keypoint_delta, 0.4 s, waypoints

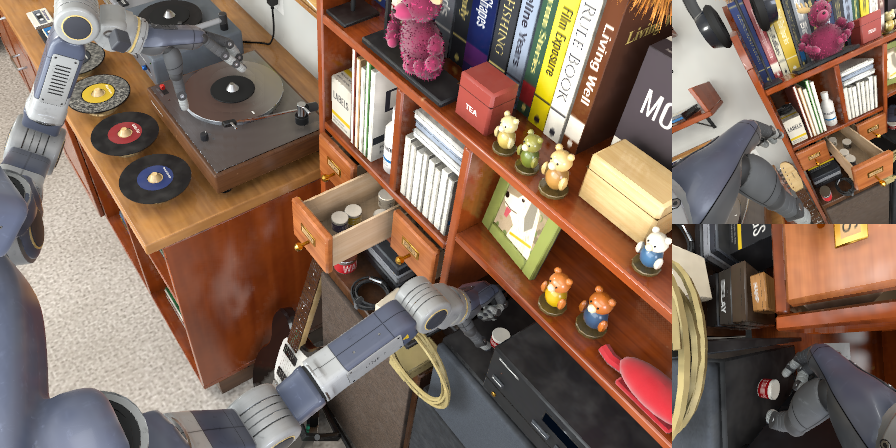R 273 1045 687, 56 81 -19, 32 0 95, 34, tips 15 13 125, 15 80 126, 6 44 74, -10 40 66, -22 39 59. L -214 713 964, 41 90 -10, -80 31 -51, 96, tips 15 12 123, 21 -106 124, 4 -106 125, -13 -107 122, -28 -104 102. Camera 2017, 0 74 67, 100 0 0

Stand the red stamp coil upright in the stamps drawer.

R500499499499500495502500504t500500500i500500500m500500500r500500500l500500500 L500500498
